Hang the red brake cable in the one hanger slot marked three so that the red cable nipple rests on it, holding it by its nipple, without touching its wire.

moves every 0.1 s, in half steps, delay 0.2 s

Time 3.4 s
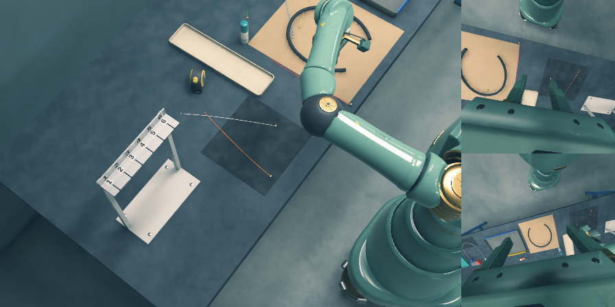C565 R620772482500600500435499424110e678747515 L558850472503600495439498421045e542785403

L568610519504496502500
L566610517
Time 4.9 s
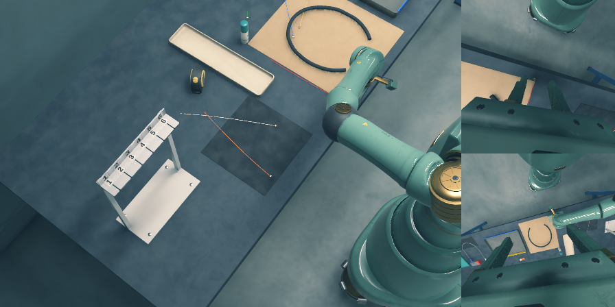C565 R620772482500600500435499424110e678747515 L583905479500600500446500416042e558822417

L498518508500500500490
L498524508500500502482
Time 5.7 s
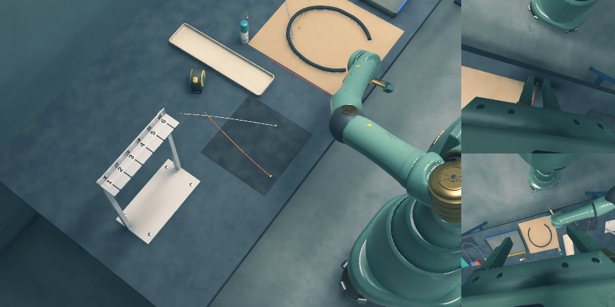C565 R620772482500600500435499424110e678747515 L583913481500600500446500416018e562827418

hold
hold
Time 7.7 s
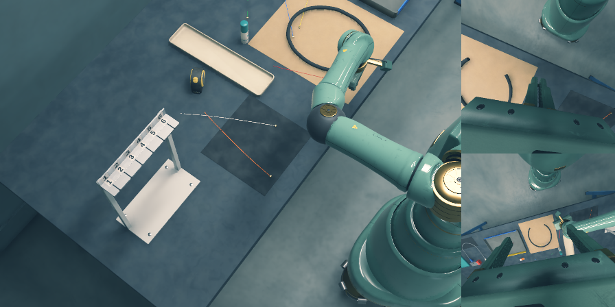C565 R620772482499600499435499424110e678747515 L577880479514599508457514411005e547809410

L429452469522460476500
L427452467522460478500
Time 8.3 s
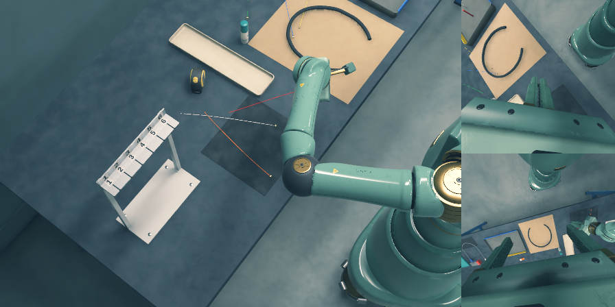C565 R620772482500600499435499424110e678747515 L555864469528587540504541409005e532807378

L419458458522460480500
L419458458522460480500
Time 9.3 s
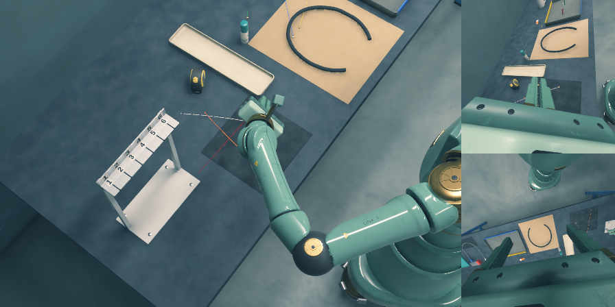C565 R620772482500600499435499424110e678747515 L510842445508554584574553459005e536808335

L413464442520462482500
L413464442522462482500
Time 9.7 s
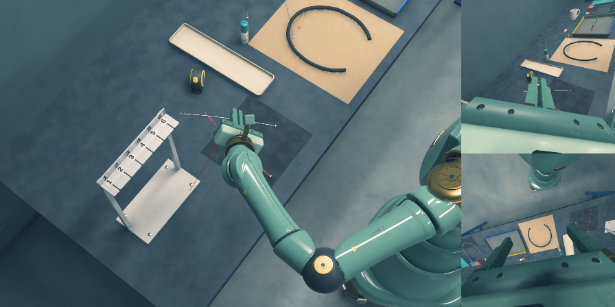C565 R620772482500600500435499424110e678747515 L492835433490541591588545489005e540807325

L413468436522464482500
L413470434522464482500
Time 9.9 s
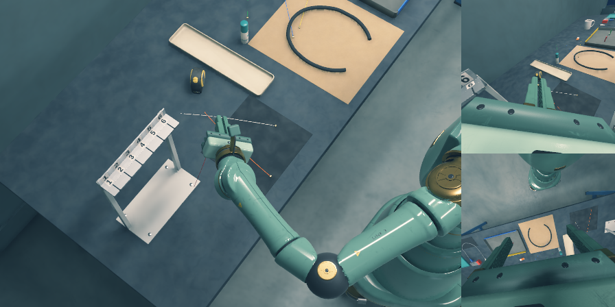C565 R620772482500600500435499424110e678747515 L482831426480535592592539505005e541806323

L415472434522462482500
L417474436522464482500e508512494
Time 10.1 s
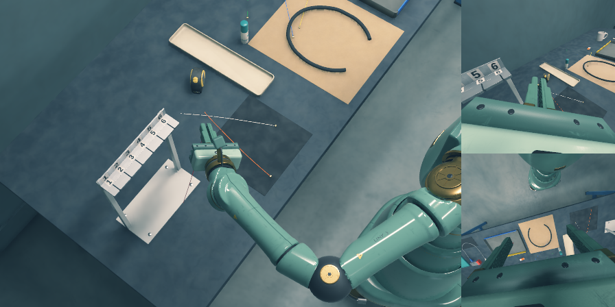C565 R620772482500600500435499424110e678747515 L473828420471529591593531520005e542806321

L425476440520468484500e504520500
L431480445516470486500e500516504
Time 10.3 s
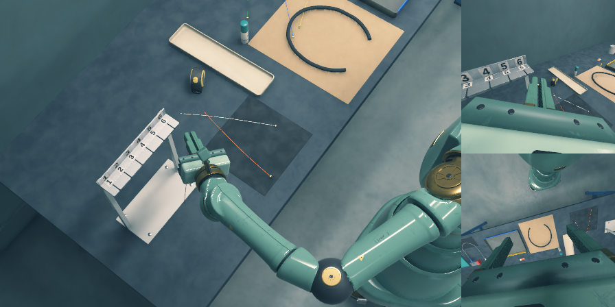C565 R620772482500600500435499424110e678747515 L464825412460524589591523535005e543806320

L439482453514472488500e498512506
L449486459514478490500e498514508
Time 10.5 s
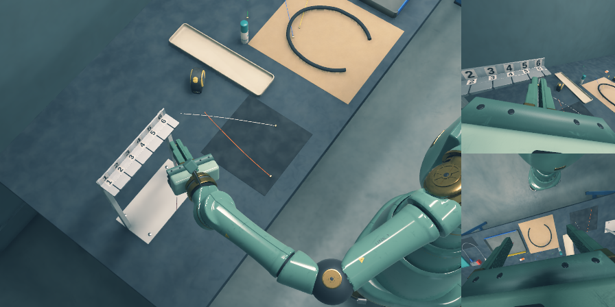C565 R620772482500600500435499424110e678747515 L456823406452521585588514546005e543808320

L461490467512482492500e498508506
L471492475508486492500e498502504
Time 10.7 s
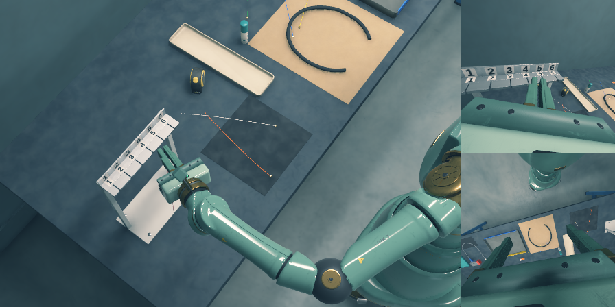C565 R620772482500600500435499424110e678747515 L450821401445519581584508554005e543809321

L482494482504490494500e498498502
L488496490504494498500e498498502
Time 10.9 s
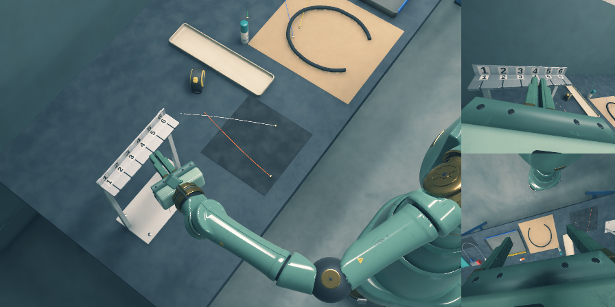C565 R620772482500600500435499424110e678747515 L446820398441518579580503559005e543811321

L494498494e500498500
hold
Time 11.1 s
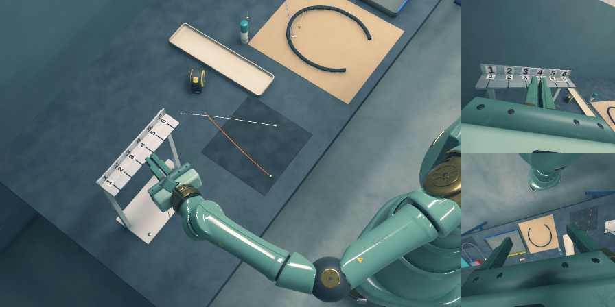C565 R620772482500600500435499424110e678747515 L444820396439518577579501562005e543810322

L502498500
hold
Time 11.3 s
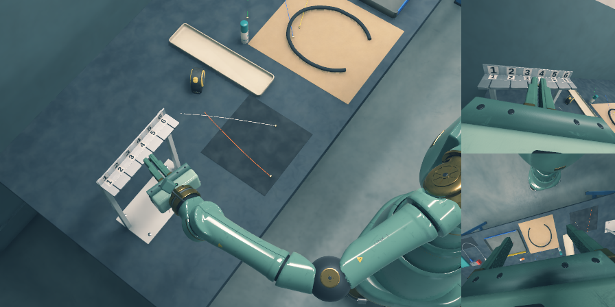C565 R620772482500600500435499424110e678747515 L443820396438517577578500562005e543810322

hold
hold
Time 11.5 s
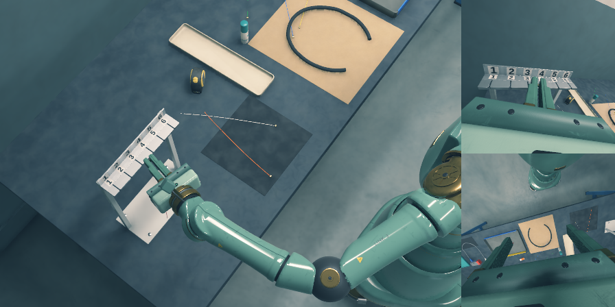C565 R620772482500600500435499424110e678747515 L443819396438517577578500562005e543810322

hold
hold
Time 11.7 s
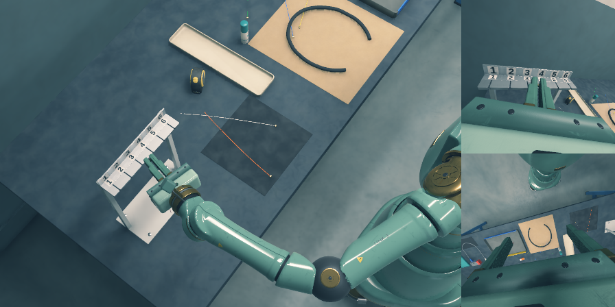C565 R620772482500600500435499424110e678747515 L444819396438517577578500562005e543810322

hold
hold
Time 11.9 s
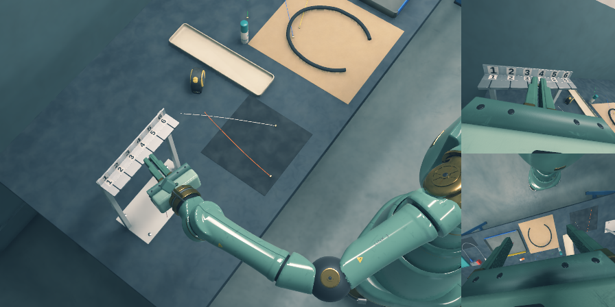C565 R620772482500600500435499424110e678747515 L444819396439517577578500562005e543810322

hold
hold
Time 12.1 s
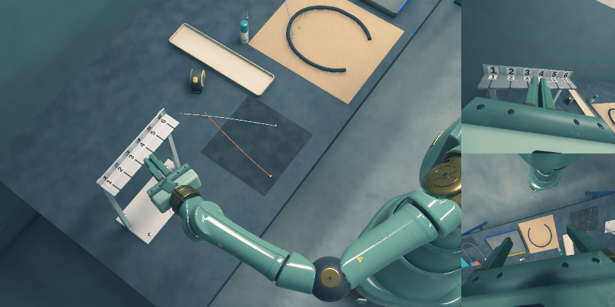C565 R620772482500600500435499424110e678747515 L444819396439517577578500562005e543810322

hold
hold
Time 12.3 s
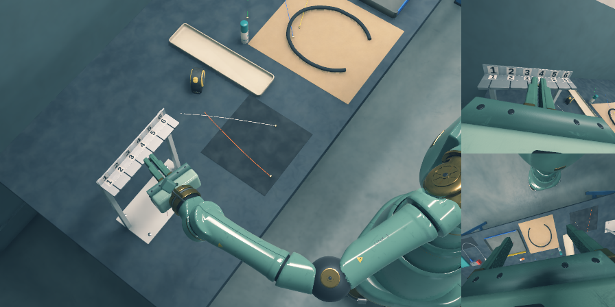C565 R620772482500600500435499424110e678747515 L444819396439517577578500562005e543810322

hold
hold
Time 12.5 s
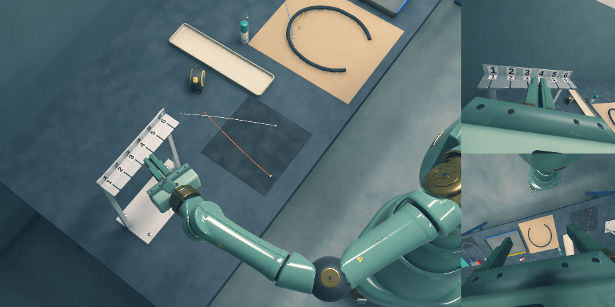C565 R620772482500600500435499424110e678747515 L444820396439517577578500562005e543810322

hold
hold
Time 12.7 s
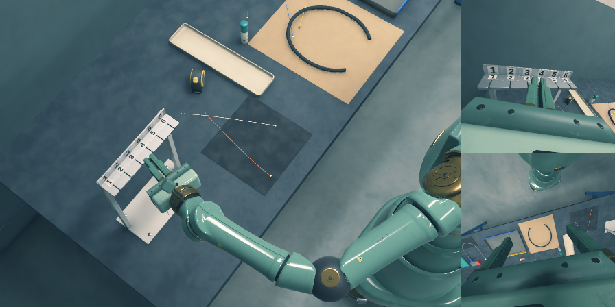C565 R620772482500600500435499424110e678747515 L444819396439517577578500562005e543810322

hold
hold
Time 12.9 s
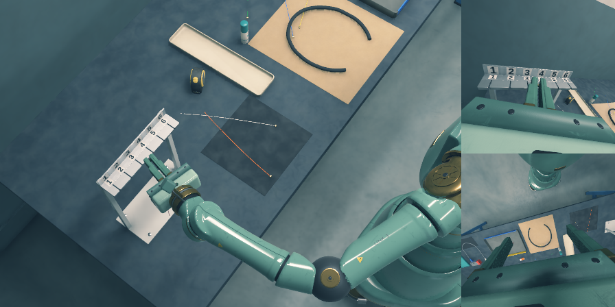C565 R620772482500600500435499424110e678747515 L444820396439517577578500562005e543810322

hold
hold
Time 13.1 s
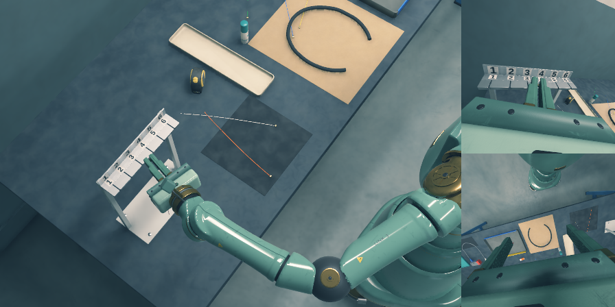C565 R620772482500600500435499424110e678747515 L444819396439517577578500562005e543810322

hold
hold
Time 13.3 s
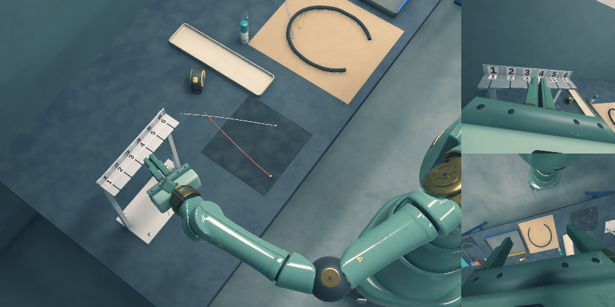C565 R620772482500600500435499424110e678747515 L444819396439517577578500562005e543810322

hold
L498502498
L494506496504500502500
L492510496508500506500e500532512
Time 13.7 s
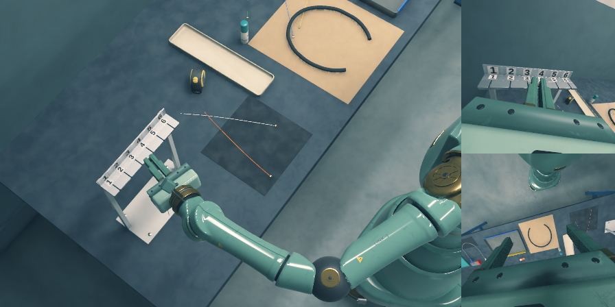C565 R620772482500600500435499424110e678747515 L444819396439517577578500562005e543810322

L488512496510498508500e500544518
L486514498510498508500e500546524
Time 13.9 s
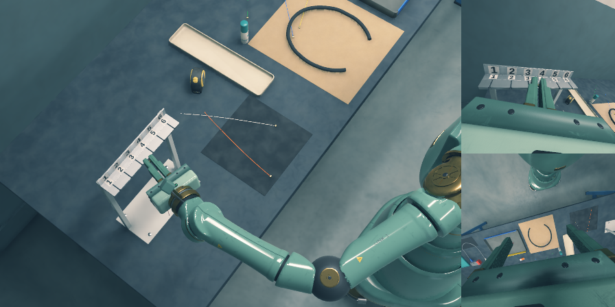C565 R620772482500600500435499424110e678747515 L443820396439516577578500562005e542811322

L488514498510500508500e501544526
L492508500508500508500e500536522
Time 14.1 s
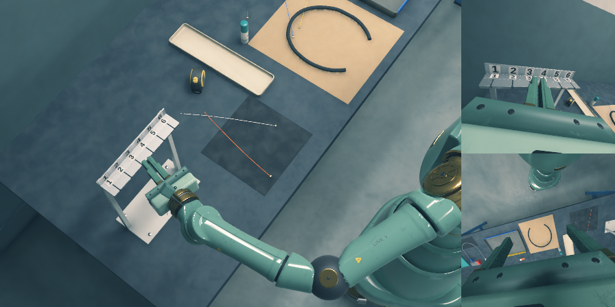C565 R620772482500600500435499424110e678747515 L442822395438511578578500563005e543816324

L494504502506498506500
hold
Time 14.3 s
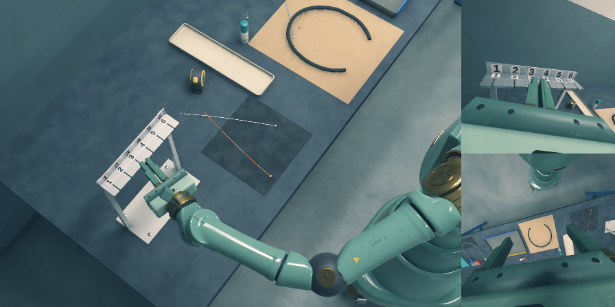C565 R620772482500600500435499424110e678747515 L440823395438507578578500563005e543820327

L500500500
hold
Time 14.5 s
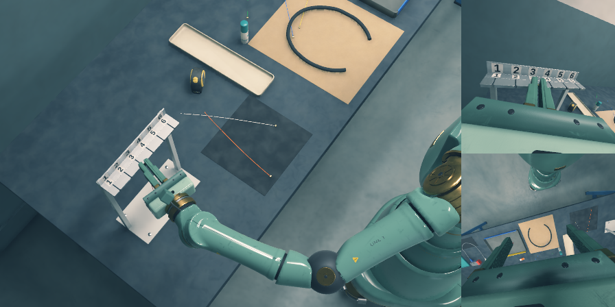C565 R620772482500600500435499424110e678747515 L439824395437504578578500563005e543823329

hold
hold
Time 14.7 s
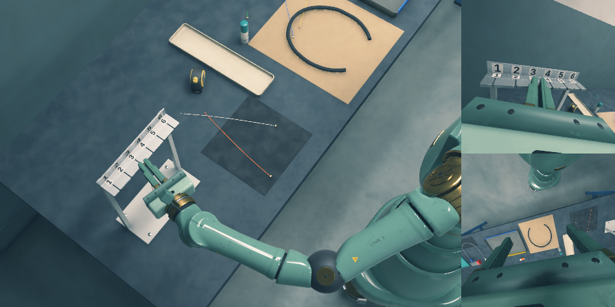C565 R620772482500600500435499424110e678747515 L439824395437503577577500563005e543823329

hold
hold
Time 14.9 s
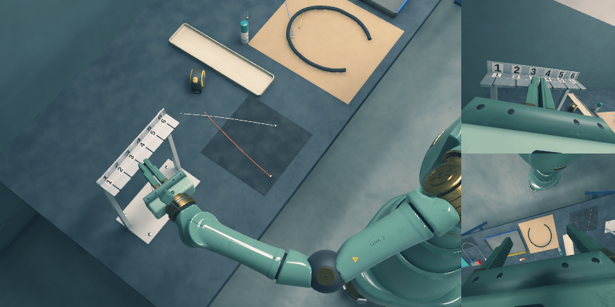C565 R620772482500600500435499424110e678747515 L439824395437503577577500563005e543823329

hold
hold
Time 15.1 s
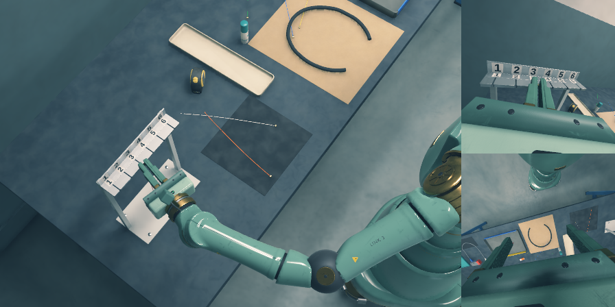C565 R620772482500600500435499424110e678747515 L439824395437503577577500563005e543823329

hold
hold
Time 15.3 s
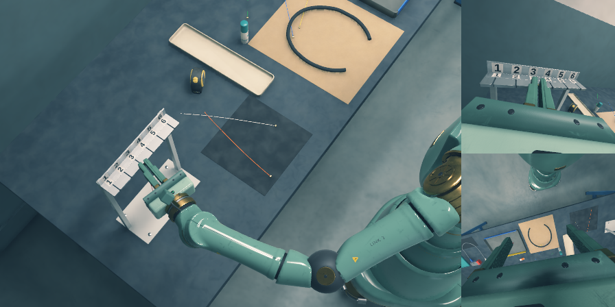C565 R620772482500600500435499424110e678747515 L439824395437503577577500563005e543823329

hold
hold
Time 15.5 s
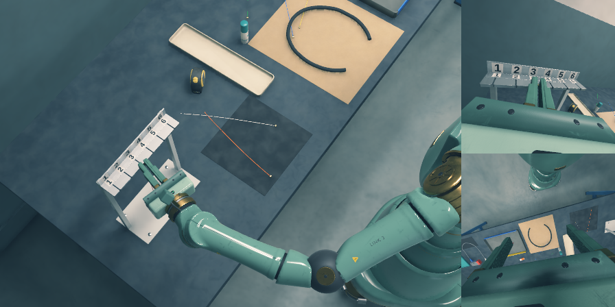C565 R620772482500600500435499424110e678747515 L439824395437503577577500563005e543823329

L498498502
L496498504
